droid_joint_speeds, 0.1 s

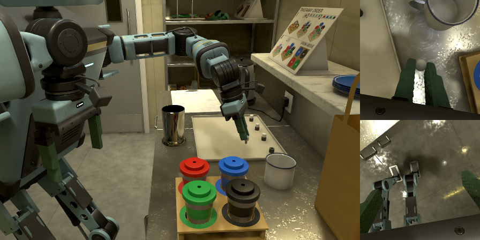R joints 138 61 -92 135 -70 95 -105, 339 -242 254, 0 0 -100, 0 -100 0, 110. L joints 121 41 -104 96 77 -66 53, 603 208 125, 35 -5 -93, -12 -99 1, 14. Torso joints 423. Base. Camera 662 -598 517, -30 87 -40, 95 32 -1

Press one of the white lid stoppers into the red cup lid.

[0.03, 0.00, 0.02, 0.00, 0.03, 0.02, 0.00, 0.00, 0.31, -0.28, -0.15, 0.43, 0.03, -0.12, 0.64, 0.92, -0.010, 0.000, 0.000, 0.00]
